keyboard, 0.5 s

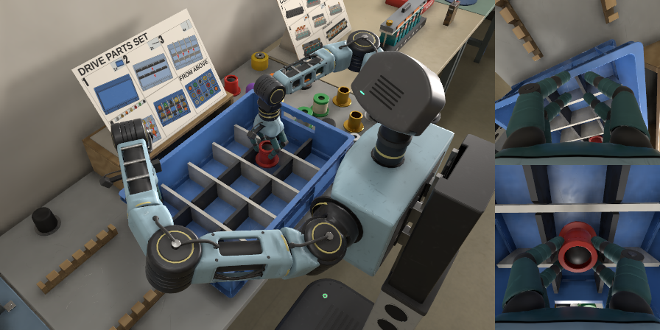R 58 910 924, 1 100 0, -78 0 62, 36, tips 19 -25 130, 19 26 131, -19 26 131, -19 -25 130. L -253 832 659, 0 100 0, -45 0 90, 19, tips 19 17 131, 19 -18 131, -19 -17 131, -19 18 131. Base. Camera 1021, 0 73 68, 100 0 0

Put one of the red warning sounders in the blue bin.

R> f44 w1 x15 L> x1
